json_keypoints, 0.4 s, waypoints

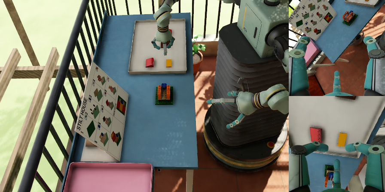R 475 -246 106, 1 -1 -100, -79 62 -1, 47, tips 0 -32 132, 27 16 133, -27 16 132. L 386 366 279, 57 -51 -64, -68 -73 -2, 142, tips 0 82 147, 71 -41 147, -71 -41 147. Base. Camera 805 1110 1332, -9 -65 -76, -97 23 -9
{"right": {"points": [474.1, -245.8, 225.7, 501.8, -267.1, 106.1, 448.9, -225.7, 105.3], "thumb": [0.0, -31.8, 132.2], "index": [27.3, 15.8, 132.6], "middle": [-27.1, 15.8, 132.4]}, "left": {"points": [317.6, 427.8, 355.6, 331.1, 306.9, 277.1, 441.4, 425.7, 280.4], "thumb": [0.0, 82.0, 146.6], "index": [71.1, -41.0, 146.5], "middle": [-71.1, -41.0, 146.5]}, "base": [0.0, 0.0, 0.000]}

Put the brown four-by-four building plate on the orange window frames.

{"right": {"points": [434.4, -388.2, 213.7, 463.4, -406.0, 93.8, 406.1, -370.6, 93.6], "thumb": [0.0, -31.7, 133.0], "index": [26.9, 15.9, 132.8], "middle": [-27.6, 15.2, 132.4]}, "left": {"points": [317.5, 427.4, 355.7, 331.1, 306.5, 277.1, 441.2, 425.3, 280.4]}, "base": [0.0, -0.1, 0.000]}
